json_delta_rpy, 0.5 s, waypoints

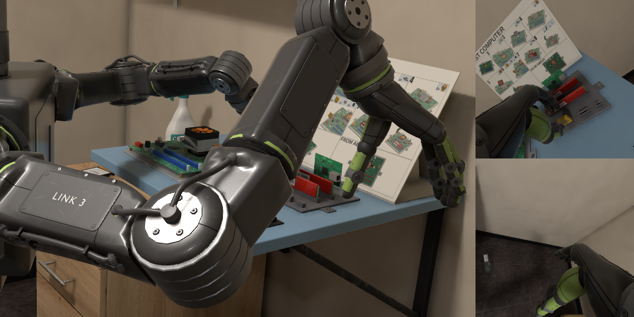R 538 -242 993, 0 0 -100, 100 0 0, 96, tips 15 -12 123, 21 106 124, 4 106 125, -13 107 122, -28 104 102. L 506 327 846, 5 3 -100, -86 -51 -6, 29, tips 15 -25 125, 23 -69 125, 6 -69 125, -10 -40 66, -22 -39 60. Base. Camera 232 -997 1253, 14 95 -28, 99 -13 7

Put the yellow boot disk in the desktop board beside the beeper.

{"right": {"position": {"x": -0.2, "y": 0.1, "z": 0.1}, "rotation": {"roll": -0.1, "pitch": -0.1, "yaw": 0.0}}, "left": {"position": {"x": -1.3, "y": -2.3, "z": -21.4}, "rotation": {"roll": 0.3, "pitch": 0.4, "yaw": -0.5}, "grip": 0.10, "thumb": {"thumb_x": 0.1, "thumb_y": -10.5, "thumb_z": 0.0}, "index": {"index_x": 0.0, "index_y": 9.1, "index_z": 0.0}, "middle": {"middle_x": 0.0, "middle_y": 9.9, "middle_z": 0.0}, "ring": {"ring_x": 0.0, "ring_y": 0.0, "ring_z": -0.2}, "little": {"little_x": 0.4, "little_y": 0.1, "little_z": -0.3}}}
